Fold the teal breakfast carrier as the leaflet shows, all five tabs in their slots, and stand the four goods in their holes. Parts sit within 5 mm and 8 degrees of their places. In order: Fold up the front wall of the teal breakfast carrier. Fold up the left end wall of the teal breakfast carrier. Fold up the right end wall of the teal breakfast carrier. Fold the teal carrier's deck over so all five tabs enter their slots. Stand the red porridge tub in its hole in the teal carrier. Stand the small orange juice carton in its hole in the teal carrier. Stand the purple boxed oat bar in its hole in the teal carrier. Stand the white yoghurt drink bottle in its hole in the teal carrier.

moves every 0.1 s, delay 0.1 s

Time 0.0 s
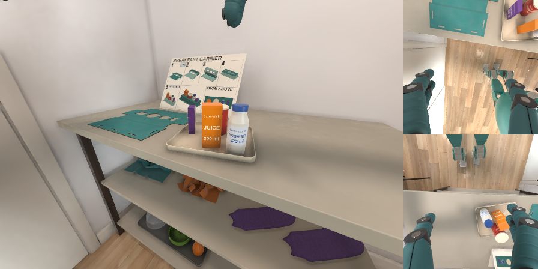C524 R529480288501600500407501537126t500425646i512574647m488574647e595443263 L432463316500600501593501463126t500575645i512426647m488426647e378438277 E522524

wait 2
L500501501
L501502501499498499500
L501503502498497498500
L502505503498496497500
L503506504498496496500e499509505
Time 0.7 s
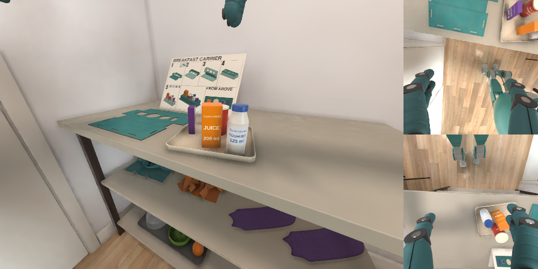C524 R529480288501600500407501537126t500425646i512574647m488574647e595443263 L432463317501600500594499465126t500575645i512426647m488426647e378439277 E522524

L503508505497495496500e500510506
L504509507496494495500e501508506
L506510507495493495500e501509507
L508510508495492495500e502510509
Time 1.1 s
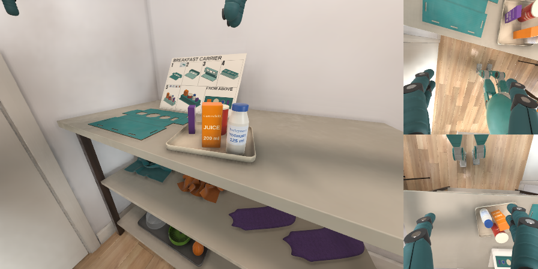C524 R529480288501600500407501537126t500425646i512574647m488574647e595443263 L434467319508600495596491473126t500575645i512426647m488426647e378442279 E522524

L510513508494492495500e503513511
L512513509494491494500e503512510
L514513510493491494500e505509511
L516515509492491495500e507509513
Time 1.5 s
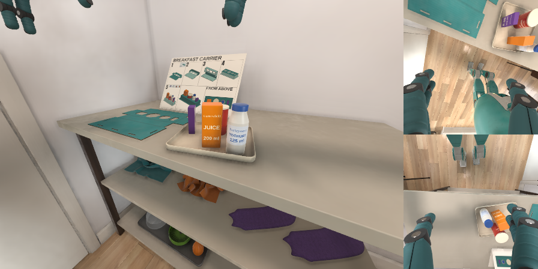C524 R529480288501600500407501537126t500425646i512574647m488574647e595443263 L438472322517598488597481487126t500575645i512426647m488426647e379447283 E522524

L519515509492491496500e508510514
L520515510491491497500e510511516
L523515510491491497500e513510517
L525515509491491498500e513506517
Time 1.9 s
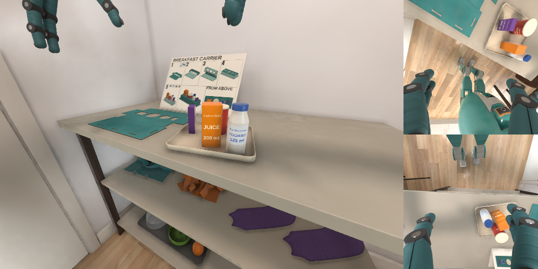C524 R529480288501600500407501537126t500425646i512574647m488574647e595443263 L446478326526594478597474503126t500575645i512426647m488426647e383451290 E522524

L527515508491491499500e515504517
L529515507491491501500e517504518
L530513507491491502500e519501518
L529514506492491504500e520498517
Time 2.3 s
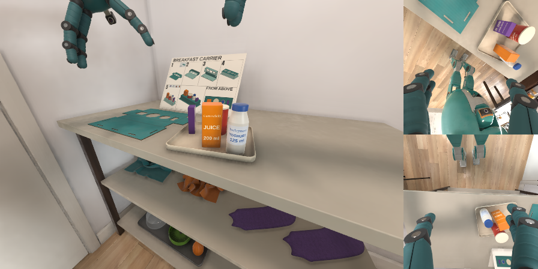C524 R529480288501600500407501537126t500425646i512574647m488574647e595443263 L458484330531590469595474520126t500575645i512426647m488426647e390454298 E522524

L529512506493491505500e522492516
L529512505493491506500e524490516
L528511505494491507500e525489515
L526510505496491508500e524489513
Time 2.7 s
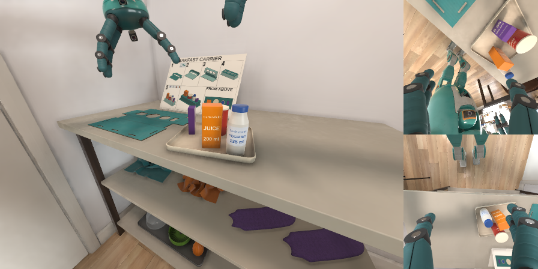C524 R529480288501600500407501537126t500425646i512574647m488574647e595443263 L471490332529588462592484535126t500575645i512426647m488426647e400452306 E522524

L523507505498490509500e523487511
L520508505499490510500e523484509
L518506507500490511500e524481507
L515503508501490511500e524478505
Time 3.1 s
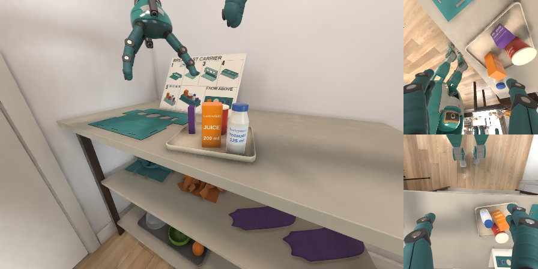C524 R529480288501600500407501537126t500425646i512574647m488574647e595444263 L481494335523589461587499549126t500575645i512426647m488426647e410446311 E522524

L512503509503490511500e522478503
L509501510504489510500e520479502
L507498511505489510500e518479500
Re500498499 L504496512505489510500e518478498
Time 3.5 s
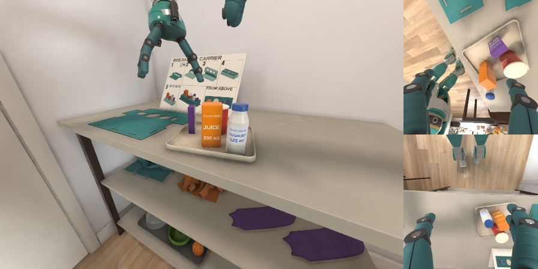C524 R529480288501600500407501537126t500425646i512574647m488574647e595443263 L486496339514593466578511562126t500575645i512426647m488426647e420437312 E522524

L502496513506489509500e517480497
L500495513507490508500e514480495
L498491513507491507500e513478493
L497490513507491507500e513481494
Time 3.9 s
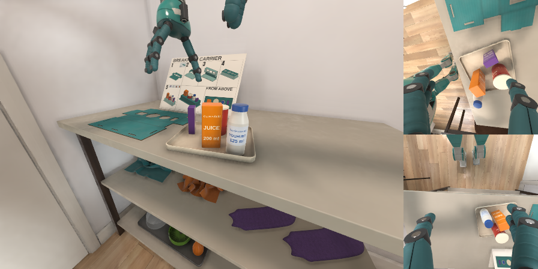C524 R529480288501600500407501537126t500425646i512574647m488574647e595444263 L487494344506597476564515575126t500575645i512426647m488426647e428428311 E522524

L496492513506491506500e512485495
L496491511506492505500e510486495
L496491510506493504500e507487494
L496491508505495503500e506489495
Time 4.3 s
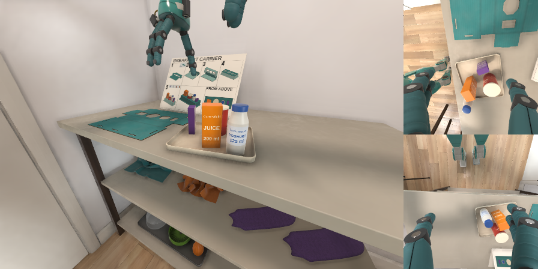C524 R529480288501600500407501537126t500425646i512574647m488574647e595444263 L486491350499599485553513584126t500575645i512426647m488426647e433421308 E522524

L496493507504496503500e505492496
L497495505503496502500e503494497
L499497503502497501500e502496498
L499498502501499501500
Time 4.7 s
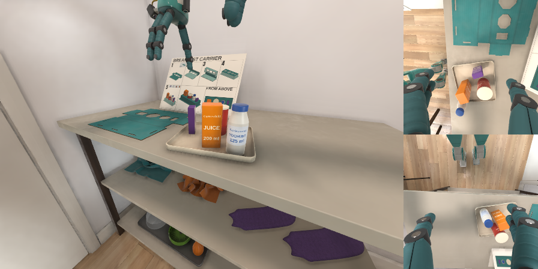C524 R529480288501600500407501537126t500425646i512574647m488574647e595443263 L484487353496599491546510588126t500575645i512426647m488426647e434417307 E522524

L500499501
hold
hold
hold
B501502500
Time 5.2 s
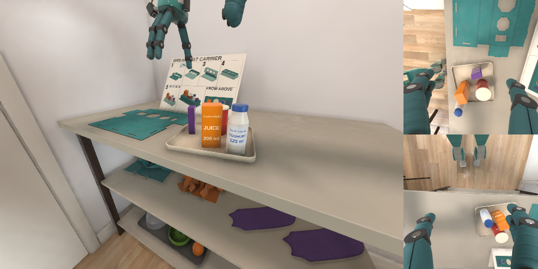C524 R529480288501600500407501537126t500425646i512574647m488574647e595443263 L484487354496600491545510589126t500575645i512426647m488426647e435416306 E522524

B502506500
B503510500
B505514500
B507519500
